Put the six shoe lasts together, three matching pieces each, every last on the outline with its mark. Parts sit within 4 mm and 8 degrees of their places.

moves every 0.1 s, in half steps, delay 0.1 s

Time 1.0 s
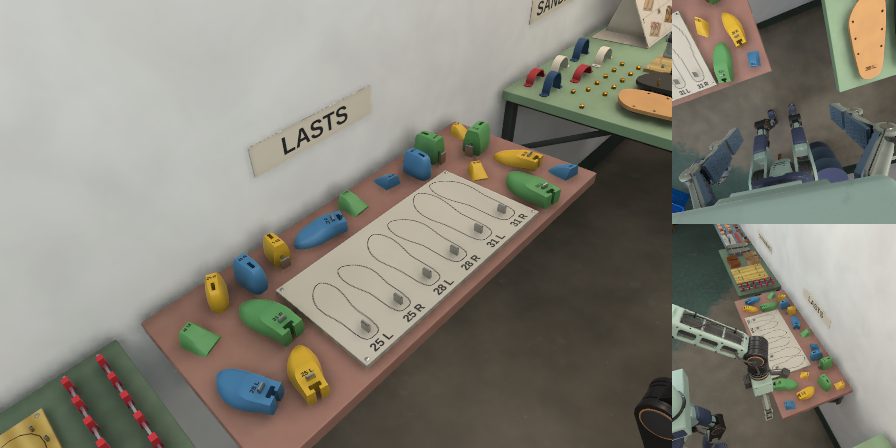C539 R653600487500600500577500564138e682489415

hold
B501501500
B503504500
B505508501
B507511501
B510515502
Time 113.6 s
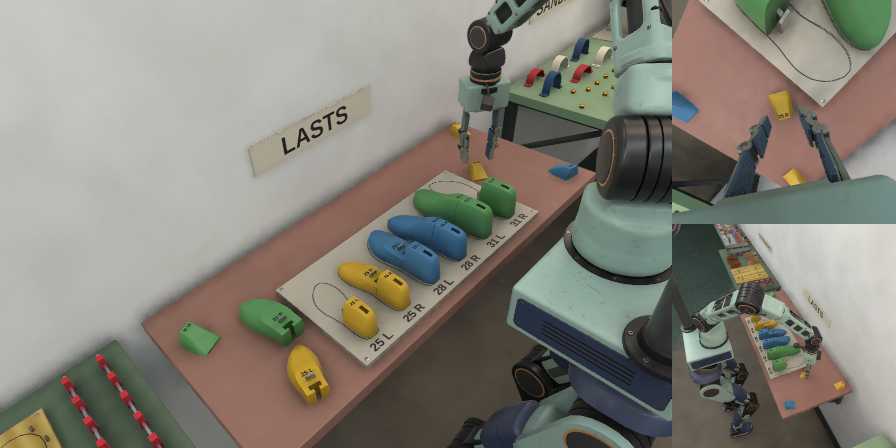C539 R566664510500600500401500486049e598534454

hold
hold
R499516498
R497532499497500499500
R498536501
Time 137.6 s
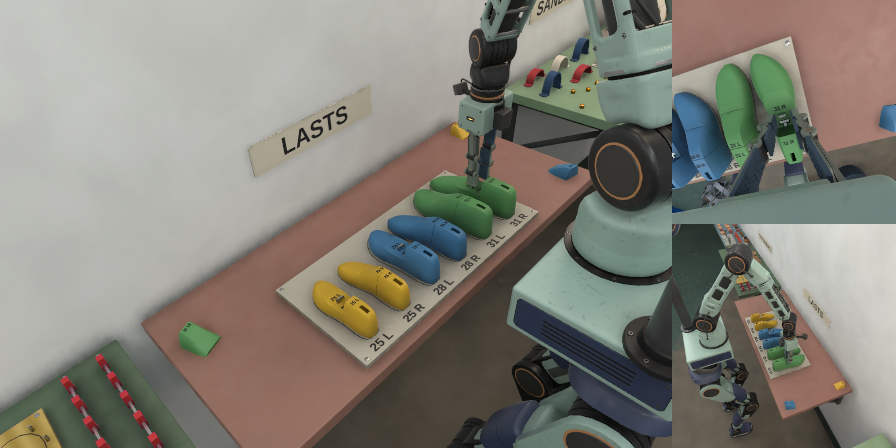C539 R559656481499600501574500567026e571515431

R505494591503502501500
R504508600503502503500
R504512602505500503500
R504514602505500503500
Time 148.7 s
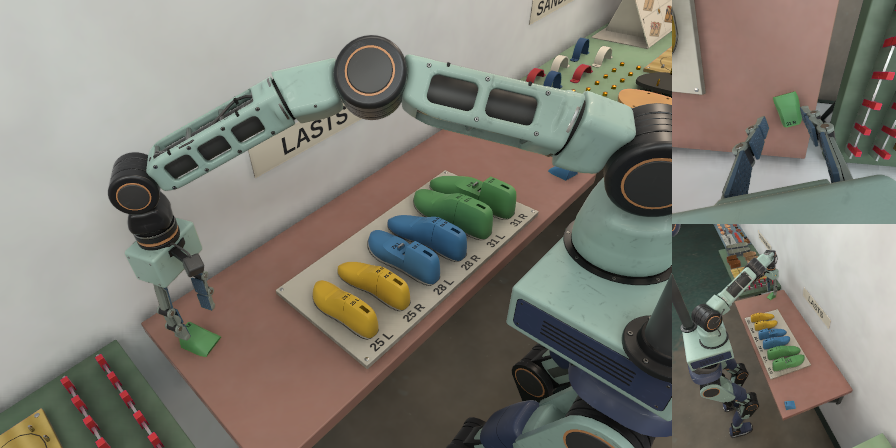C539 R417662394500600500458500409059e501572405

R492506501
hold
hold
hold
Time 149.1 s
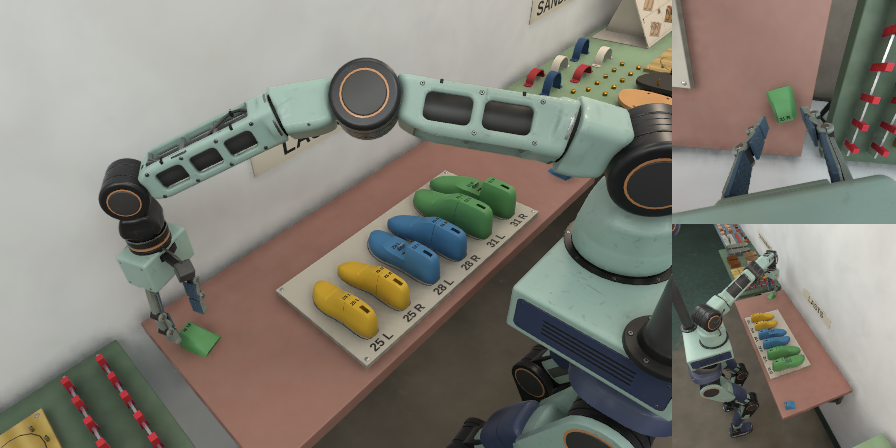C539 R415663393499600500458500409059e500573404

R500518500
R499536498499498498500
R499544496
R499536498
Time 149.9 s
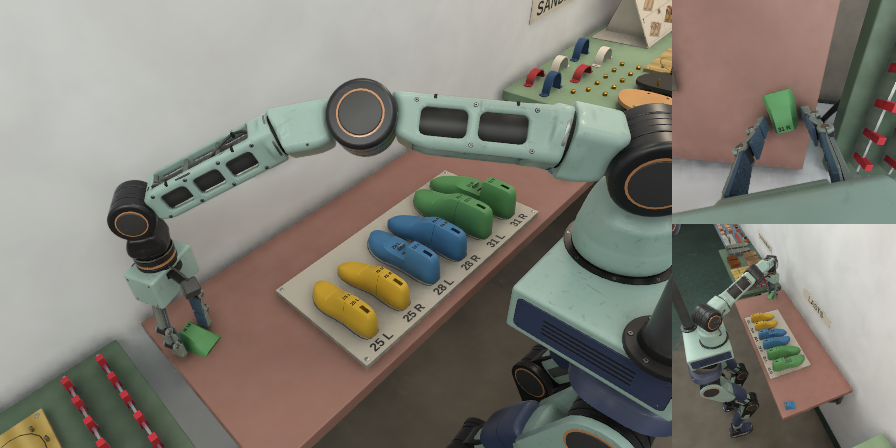C539 R415673393500600500459500409059e499579403

hold
R500500500500500500472
hold
hold
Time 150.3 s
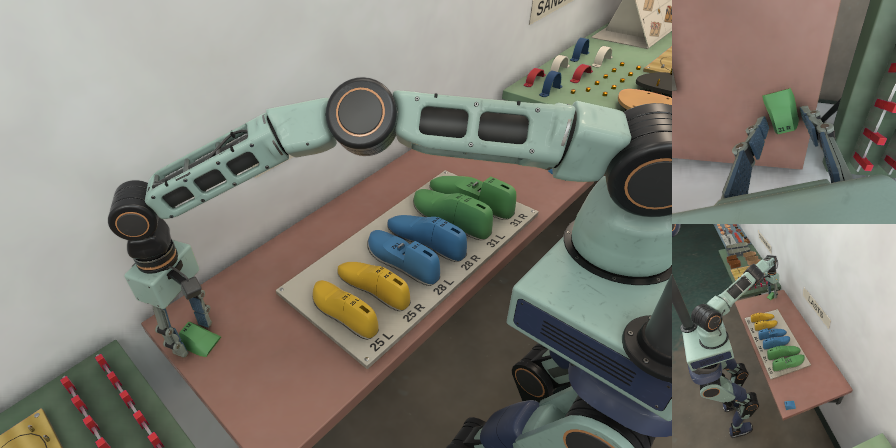C539 R415672393500600500459500409056e499579403

hold
hold
hold
hold
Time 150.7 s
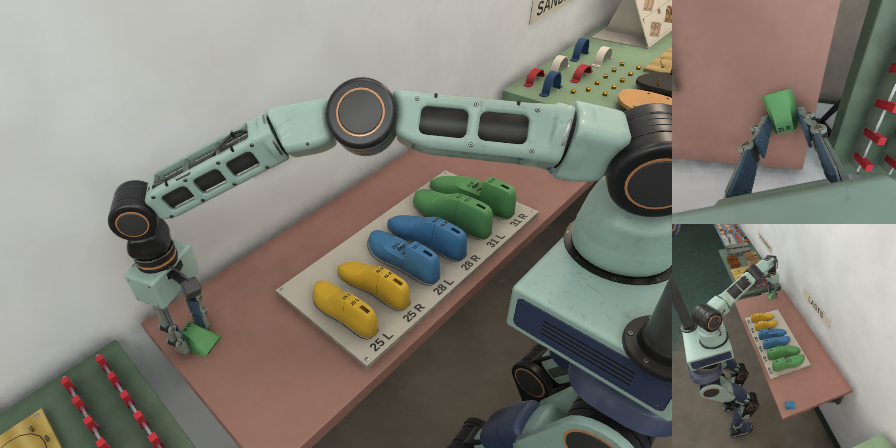C539 R415672393500600500459500409045e499579403

hold
R508496504
R516490509500502500500
R534484520500504500500
R552482531498510501500
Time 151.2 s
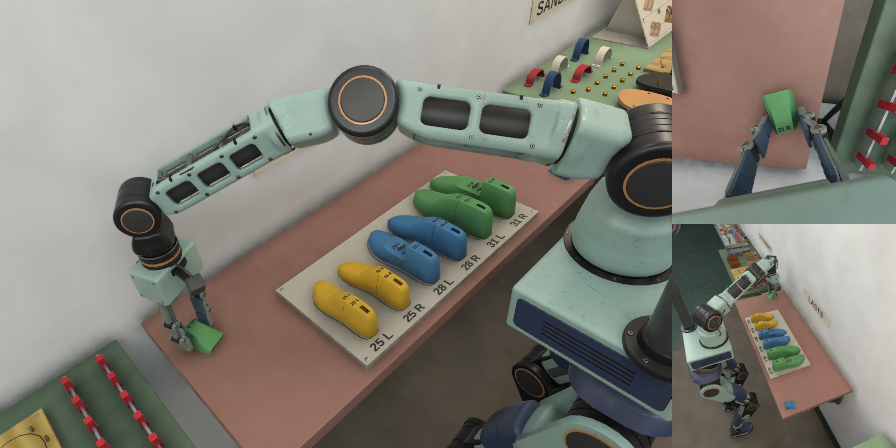C539 R419671395500600501457500410045e501573408

R573480543498522501500
R586480549500534500500
R593482551499548498500
R593484551499560496500
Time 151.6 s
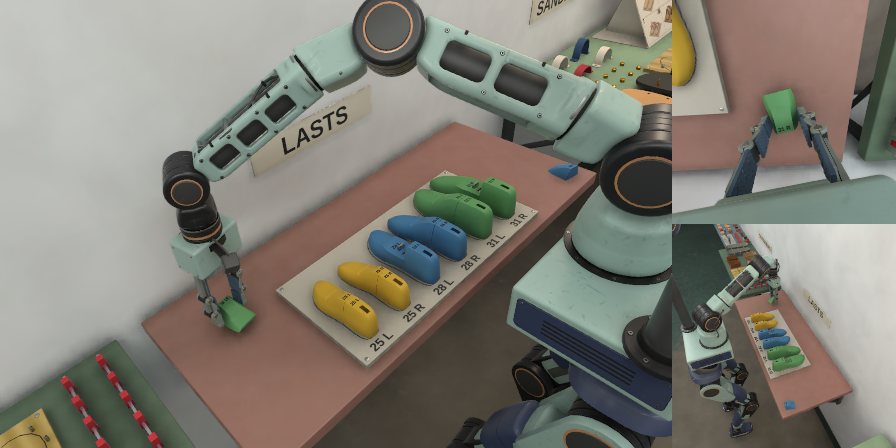C539 R434667405498600501440499420045e510558418

R591484552499568496500
R589486551499574498500
R589486551499576498500
R588486549499576498500
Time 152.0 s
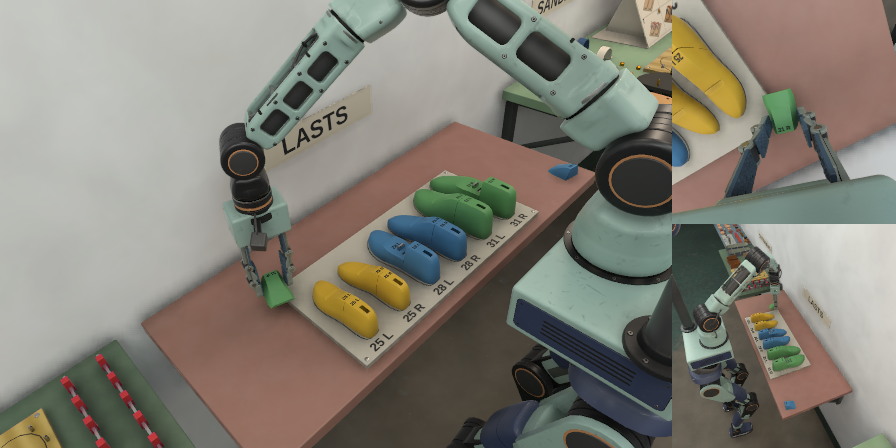C539 R457663418498600500405499469045e525538424

R586486549499576498500
R586484549499576498500
R589484551499576498500
R587486551499576498500
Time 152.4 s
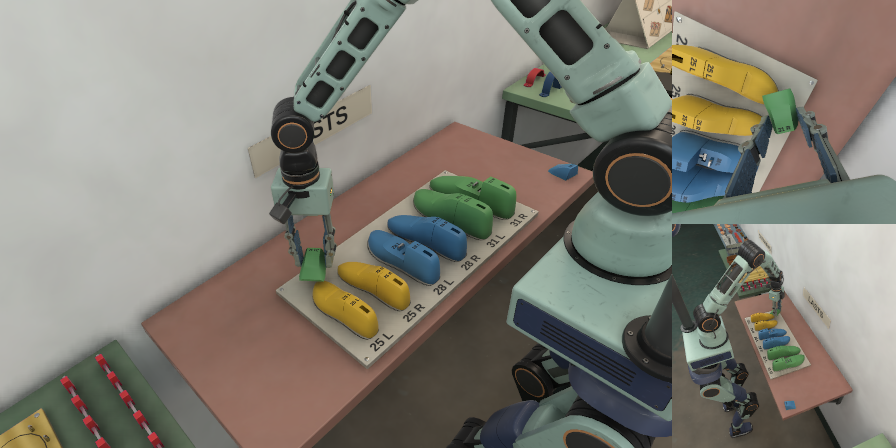C539 R476660429499600501404499527045e537526423

R586486549499576498500
R589484551499576498500
R589484551499576498500
R587486551499576498500
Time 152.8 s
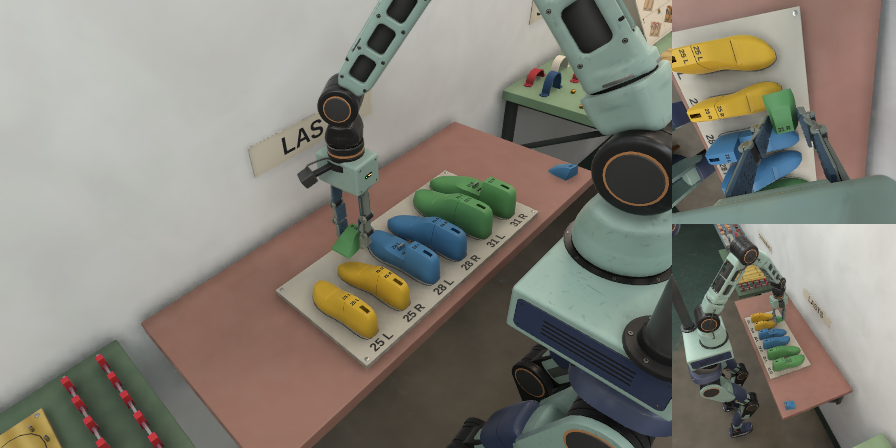C539 R496657440499600501436499577045e548518421

R584486550500574500500
R589484551500576500500
R589484551499576498500
R586486549499576498500
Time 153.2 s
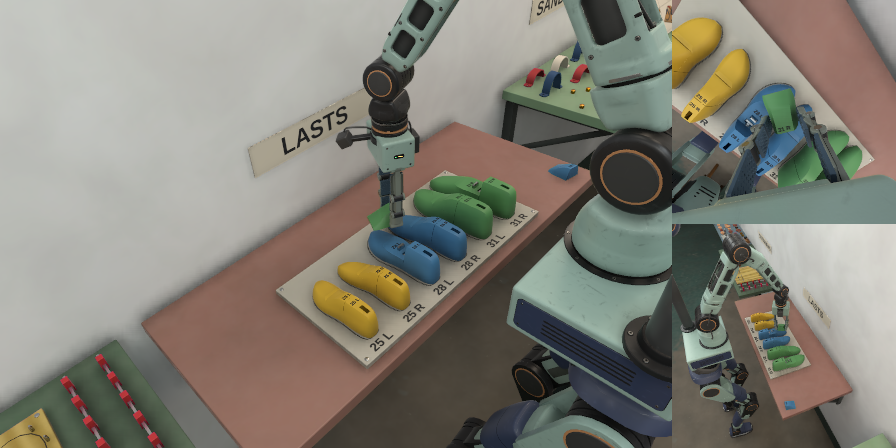C539 R515653451499600501488499599045e557513420

R587486551499576498500
R586486549500574500500
R589484552500572500500
R591486552501564497500
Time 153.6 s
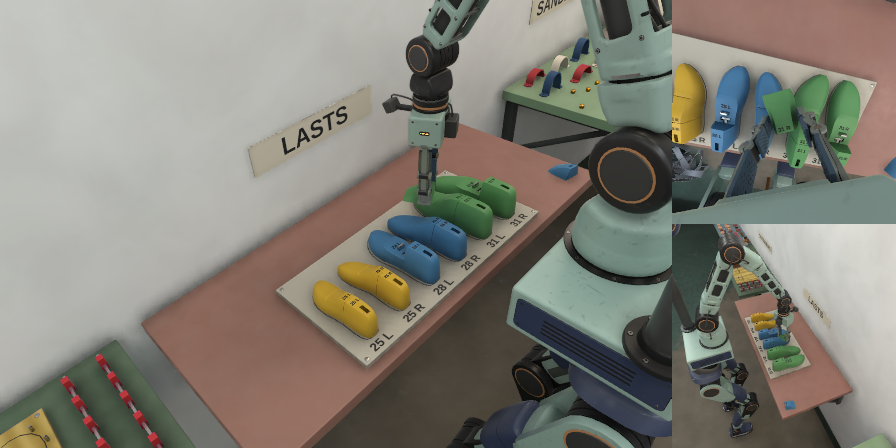C539 R534650463499600500545500589045e565510419

R592490554501554497500
R589496552499542498500
R578508546500526500500
R565522537502514499500
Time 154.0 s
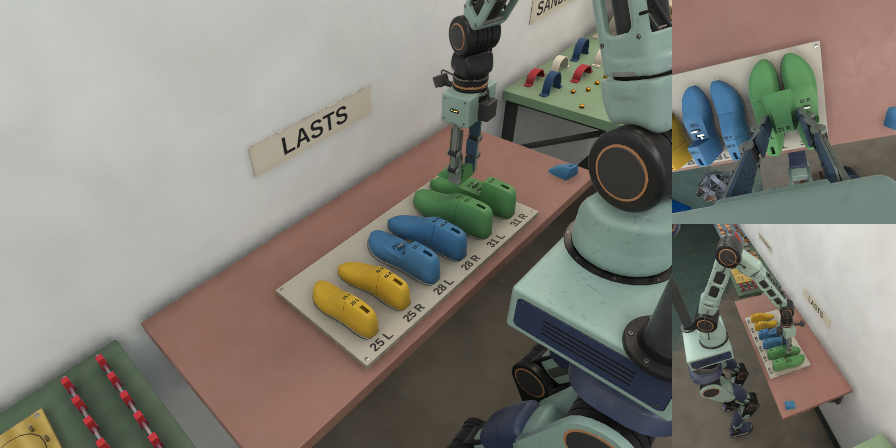C539 R554650474499600500572500570045e571510422

R542526526
R522526514
R508520506
R502514499
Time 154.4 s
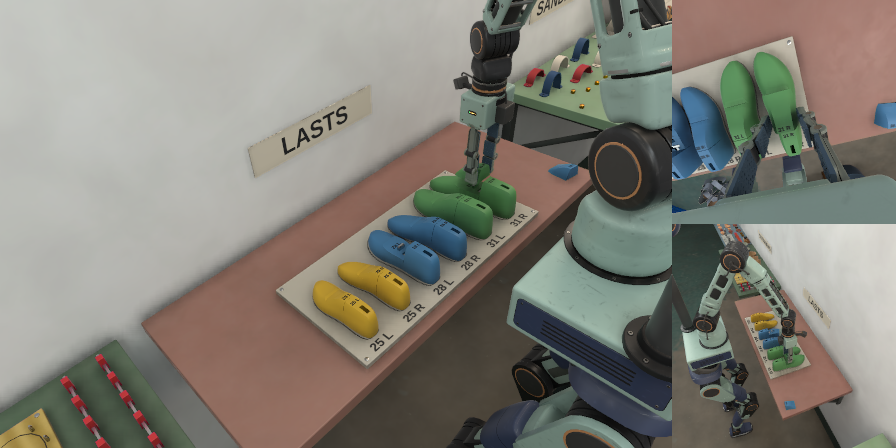C539 R560655478500600501573499568045e572513428

R500506500500500500500
hold
hold
hold
R502504493
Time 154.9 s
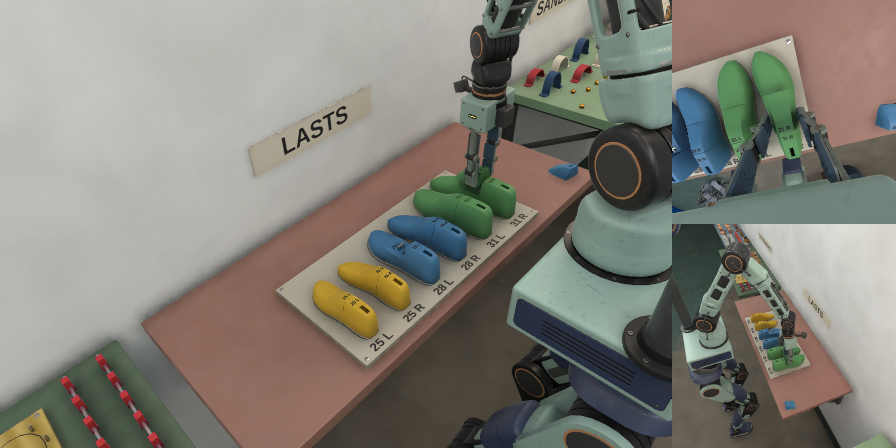C539 R560656478500600501573499568045e571514429

R505510490497500499500
R506512492
R503514497
R500516500
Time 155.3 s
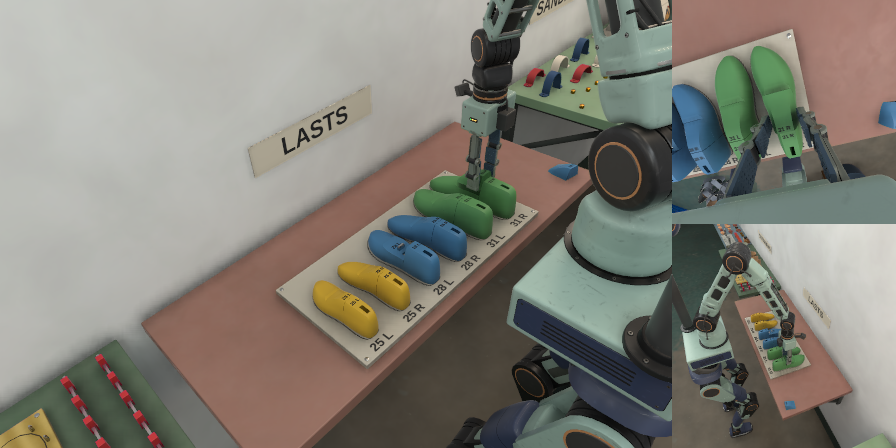C539 R561658476501600500573500568045e571514430

R498516501
R500516500
R500518500
R500516500
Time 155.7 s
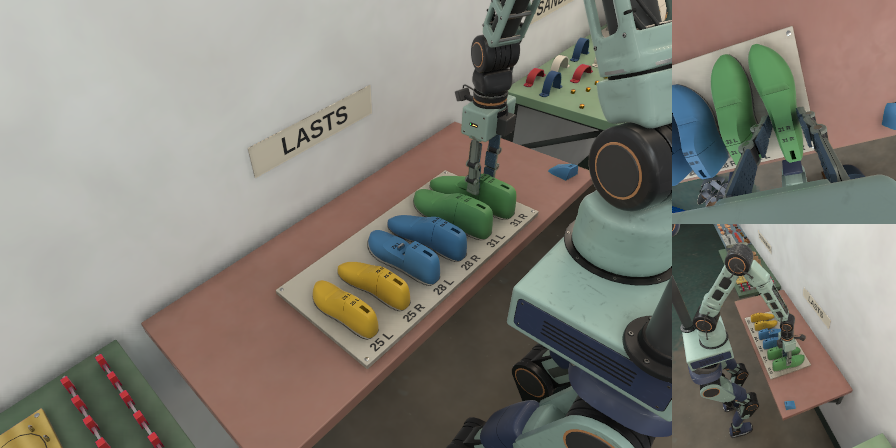C539 R561661476500600500573500568045e570516432

hold
hold
R498506501
R498502501500502500512
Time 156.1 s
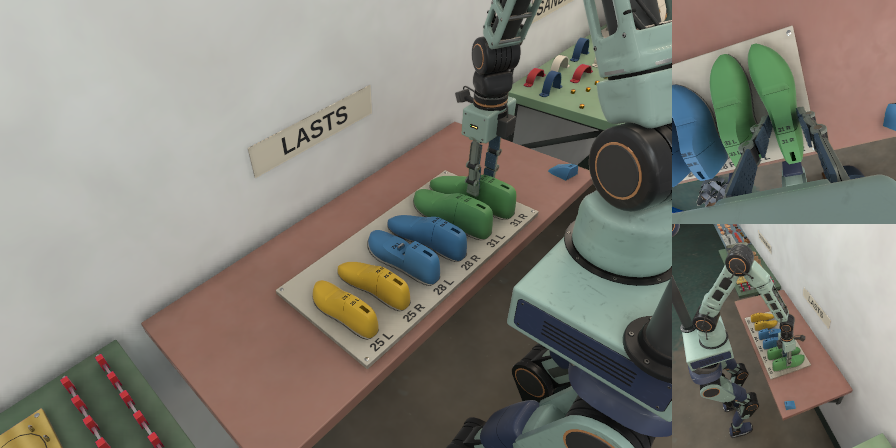C539 R561661476500600500573500568045e571516432

hold
R500500500500500500500
hold
hold
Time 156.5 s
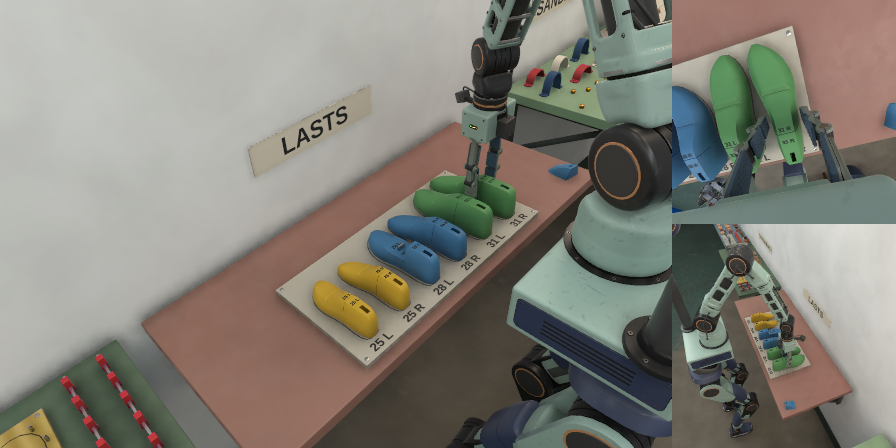C539 R561661476500600500573500568058e571516432

hold
R500488500
R502472499
R509458501
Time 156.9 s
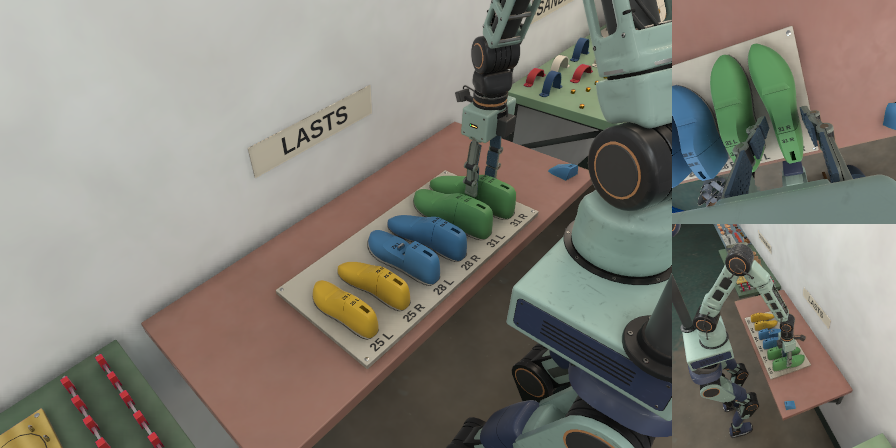C539 R561659476500600500573500568058e571514429

R520452508
R544464517500502500500
R565484525498504501497
R580502532498506501500
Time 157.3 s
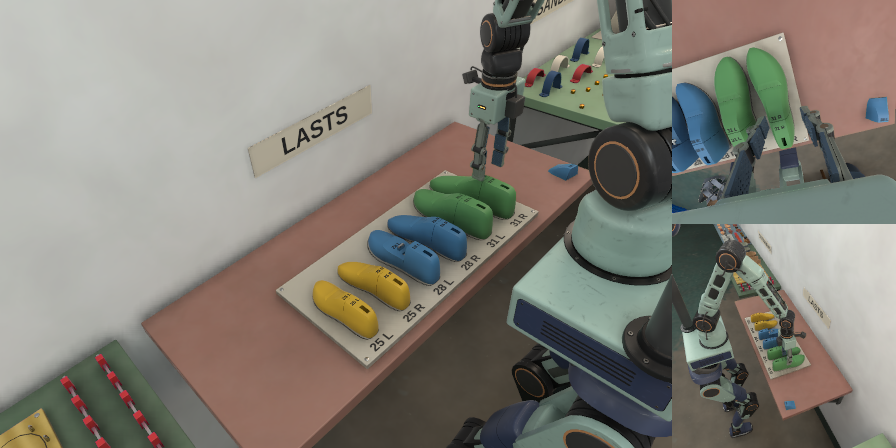C539 R566651478500600501574499568058e575511425

R590516535499510498500
R592524537501510497500
R594526536502510499500
R594524536500510500500
